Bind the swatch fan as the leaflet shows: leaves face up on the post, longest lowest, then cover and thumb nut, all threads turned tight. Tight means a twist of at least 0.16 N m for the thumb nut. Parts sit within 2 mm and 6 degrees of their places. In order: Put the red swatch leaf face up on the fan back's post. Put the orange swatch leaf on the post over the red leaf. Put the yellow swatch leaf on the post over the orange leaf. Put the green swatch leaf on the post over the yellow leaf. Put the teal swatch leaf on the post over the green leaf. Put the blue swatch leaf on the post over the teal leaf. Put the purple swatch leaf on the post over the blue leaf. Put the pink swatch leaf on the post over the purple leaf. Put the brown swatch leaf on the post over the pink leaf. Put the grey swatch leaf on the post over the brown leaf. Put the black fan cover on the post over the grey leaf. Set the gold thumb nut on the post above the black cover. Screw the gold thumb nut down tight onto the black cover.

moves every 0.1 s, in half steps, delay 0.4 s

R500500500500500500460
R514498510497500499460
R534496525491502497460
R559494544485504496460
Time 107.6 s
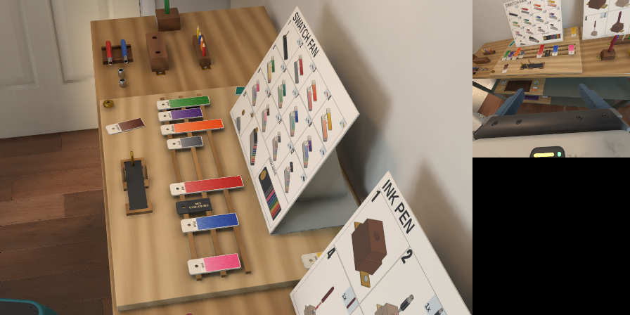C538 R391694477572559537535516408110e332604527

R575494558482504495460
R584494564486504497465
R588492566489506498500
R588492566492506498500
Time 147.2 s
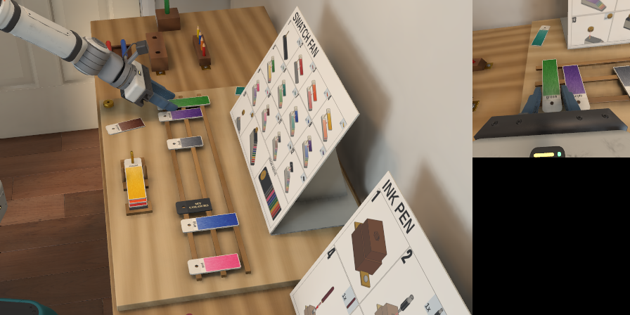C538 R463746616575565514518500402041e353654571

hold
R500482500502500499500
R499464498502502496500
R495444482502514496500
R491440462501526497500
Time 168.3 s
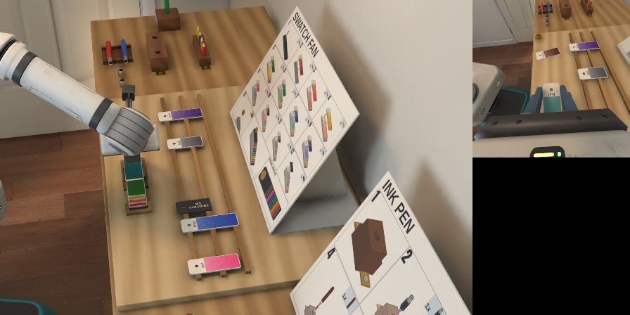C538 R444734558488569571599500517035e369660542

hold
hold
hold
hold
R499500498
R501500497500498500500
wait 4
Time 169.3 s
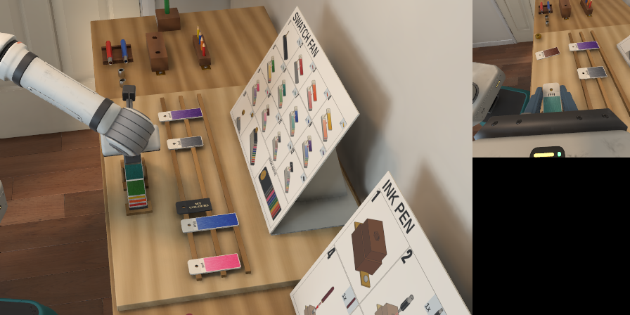C538 R445734557488569571598500517035e369660542

hold
hold
hold
R499500503
R500500507
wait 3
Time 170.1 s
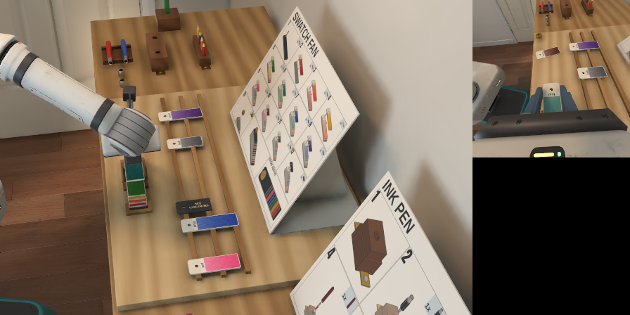C538 R445734557487569571598500518035e370660542

hold
hold
hold
R500500500
hold
hold
R501500497
R499500496
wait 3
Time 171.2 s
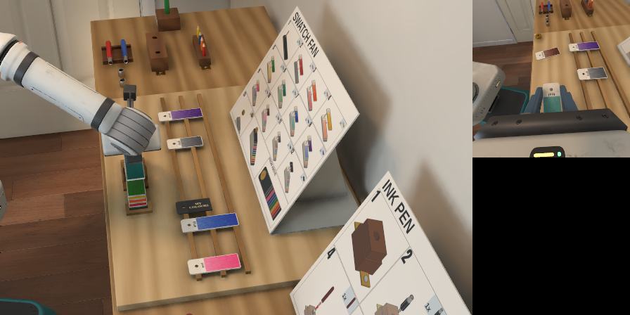C538 R445734558487569571598500518035e370660542

R498502501
R498506501
R498510501
R500516500
R500522500
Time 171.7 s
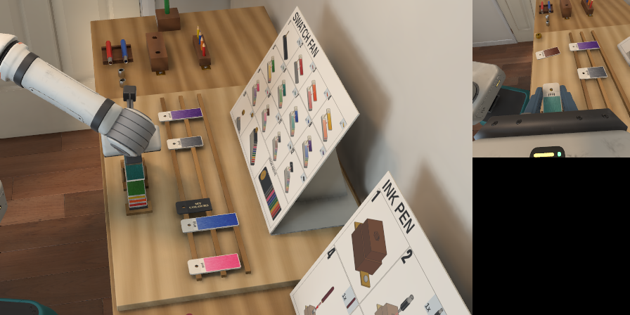C538 R445734557487569571598500518035e370660542

R500528500
R502532499
R502534499
R501534502497502502510
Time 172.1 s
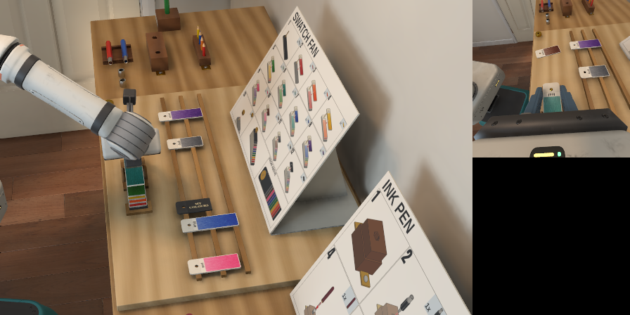C538 R444737557487569572598500518035e371661541

hold
R501526504496500501500
hold
hold
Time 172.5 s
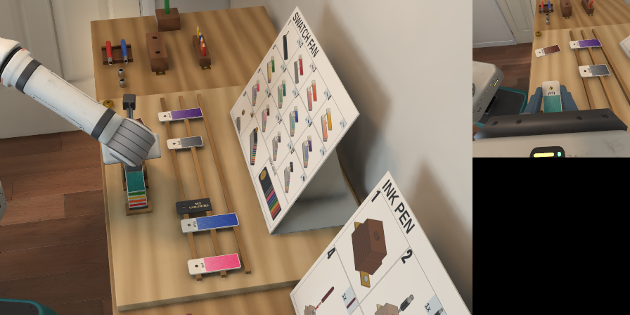C538 R445738557487567573598499518035e372661541

hold
hold
hold
R499492503503500501500
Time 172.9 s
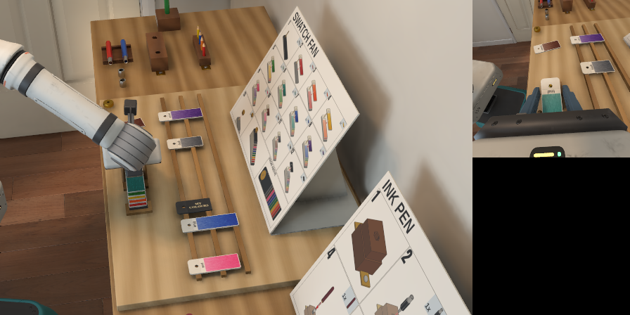C538 R445742557487568572598500518045e372662541

R498482504506500501500
R498478504506500501500
R499480503506500501500
R499486503
R499494503503500501500
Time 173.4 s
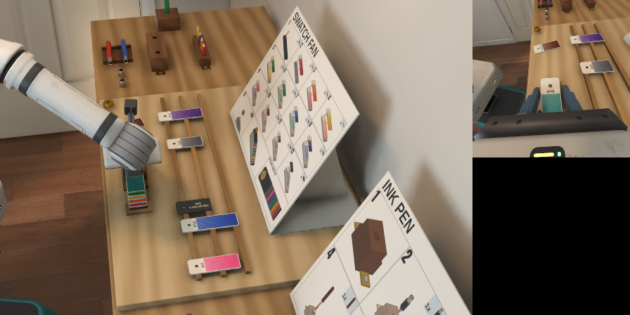C538 R445741557487568572598500518045e372662541

hold
R500500500
R499500498500500500480
hold
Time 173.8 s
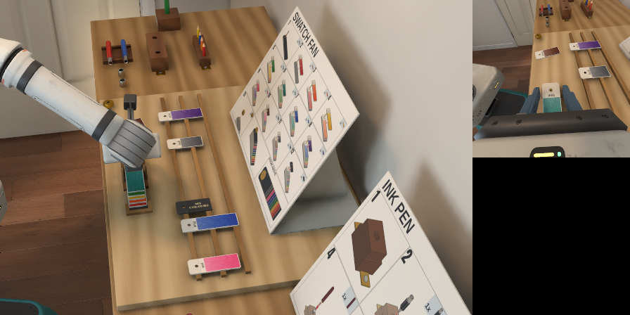C538 R444737558487565575598500518045e371661541

R500500500
hold
hold
hold
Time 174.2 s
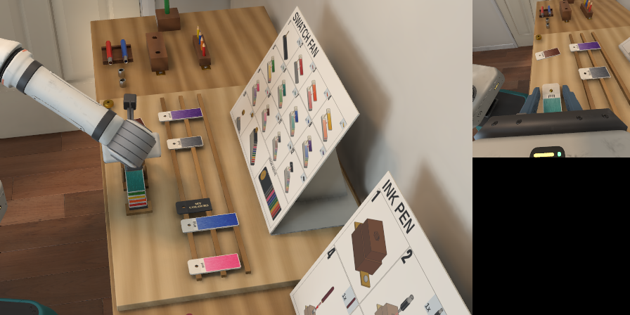C538 R444737558487565575598500518042e371661541

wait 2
R500496500492500498500
R498494501482500498500
R499494503476500497500
R500498500477500494500
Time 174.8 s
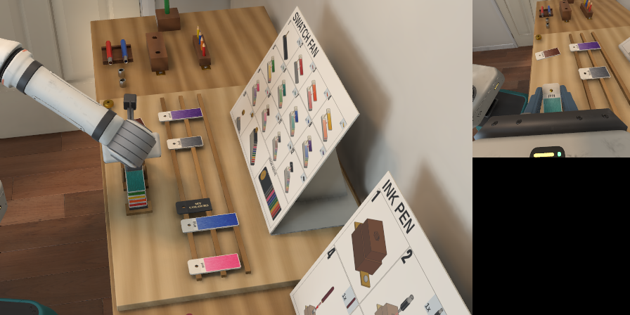C538 R444737558487565575598500518035e372661541

R500500500477500494500
R498500501478500496500
R499500503486500497500
hold
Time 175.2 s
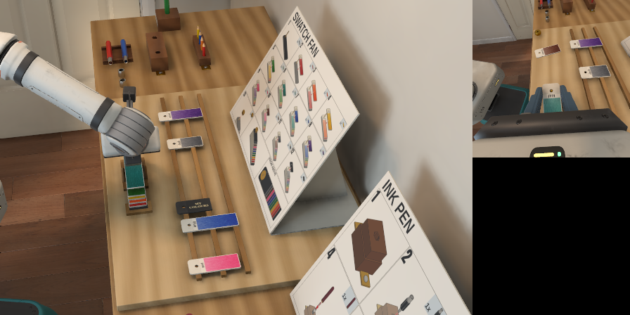C538 R444737558488574566598500518035e368659544

hold
hold
hold
hold
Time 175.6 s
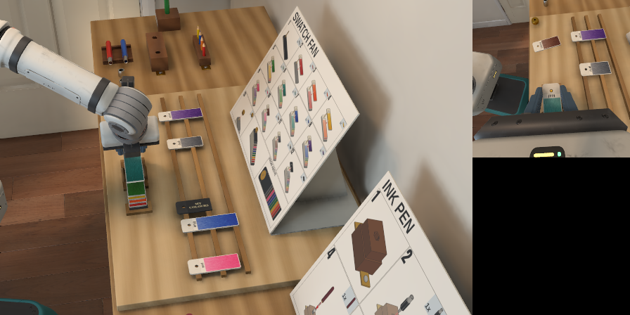C538 R444737559490582557598500518035e365658546

hold
R499502498
R500508500
R500516500
R500524500
R500528500
R500526500
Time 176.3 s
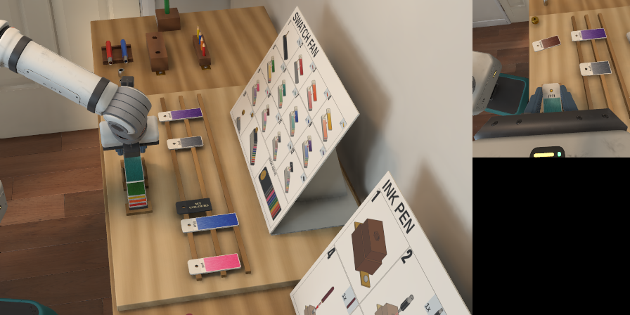C538 R444737558490582557598500518035e365658546

R500518500
R500508500499500498510
hold
R500502500
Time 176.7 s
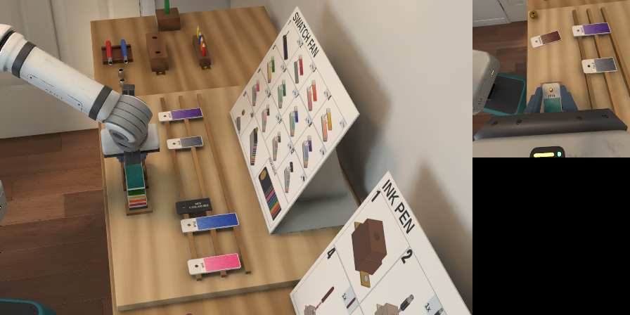C538 R444743559490582557598500518035e367659546

hold
hold
hold
R501478497500502500500
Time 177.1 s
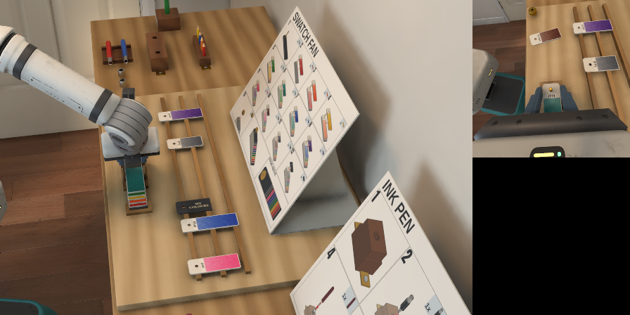C538 R444744559490582556598499518040e367659546

R504458492501508502500
R513458479504520499500
R525478466507532500500
R530490458508538502500
R531494457507540500500
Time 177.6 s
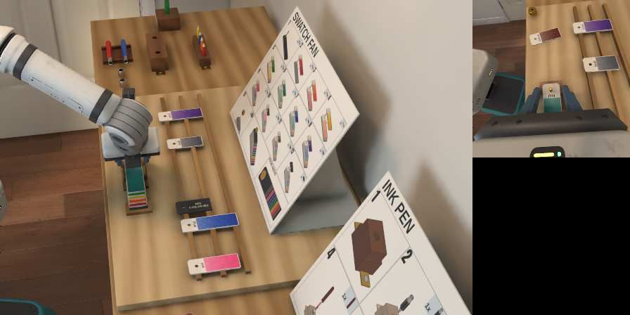C538 R444743558491582556598499517045e367658546

R532496459508540497500
R534498458508540497500
R534502458508538497500
R535502459508538497500
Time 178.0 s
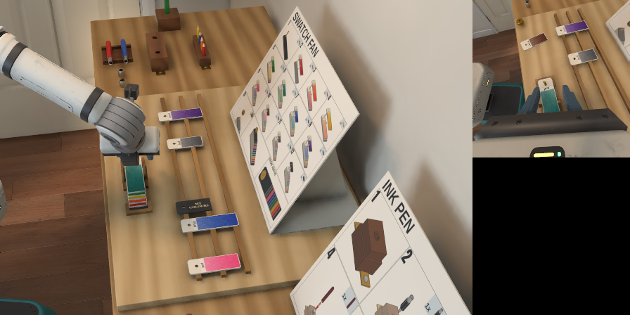C538 R449737552502580561600500497045e365658543

R535504459508540497500
R535504459505540497500
R535504459505540497500
R536504461507540495500
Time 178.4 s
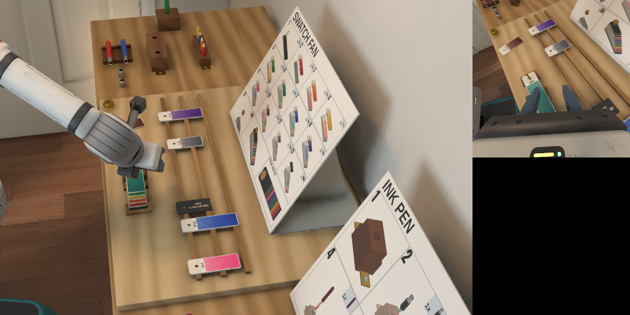C538 R456736542523575562594499466045e363658539

R535506459505540494500
R535506459504540495500
R535506459504540495500
R536506461505540494500
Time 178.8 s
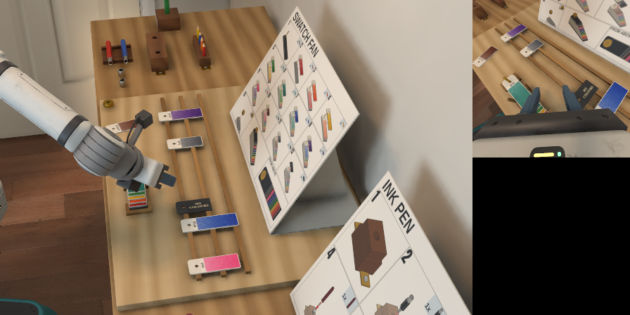C538 R464737534542572556580499441045e363658538

R535506459503540493500
R535506459503540493500
R536506461503540493500
R535506462504540495500
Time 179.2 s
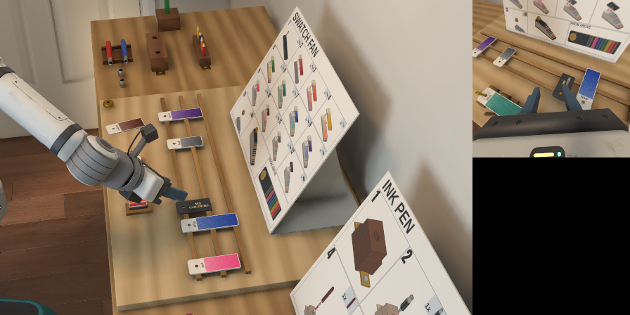C538 R470739526557569545563499422045e362658537

R526504468502534496500
R521502474502526496500
R513502484501516497500
R509500492501508497500
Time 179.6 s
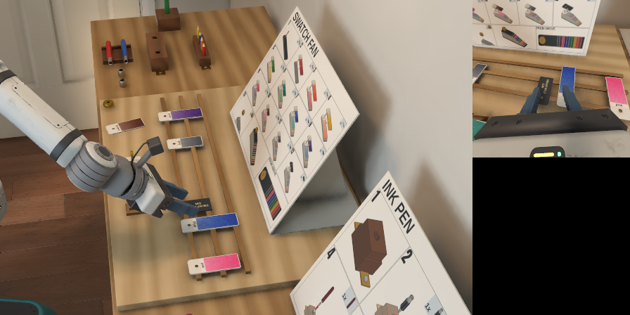C538 R479740517572565526535499406045e363658537

hold
R502500499500502500500
hold
hold
